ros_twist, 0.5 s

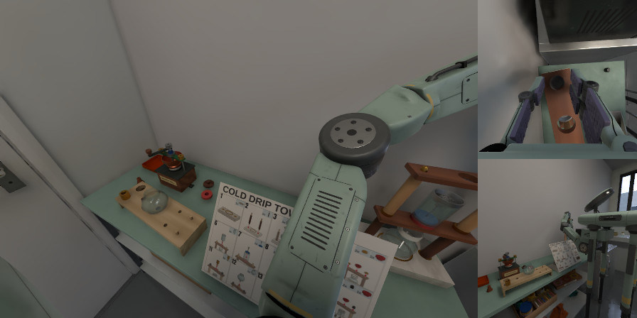R 707 -378 1149, -3 -35 -93, -100 8 0, 40. Base. Camera 235 39 1347, 73 36 -57, 44 -90 0

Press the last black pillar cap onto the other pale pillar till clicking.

twist: {linear: {x: -0.051, y: -0.004, z: 0.048}, angular: {x: 0.03, y: -0.01, z: -0.06}}
gripper: {position: 0.040}
cmd_vel: {linear: {x: 0.000, y: 0.000}, angular: {z: 0.000}}
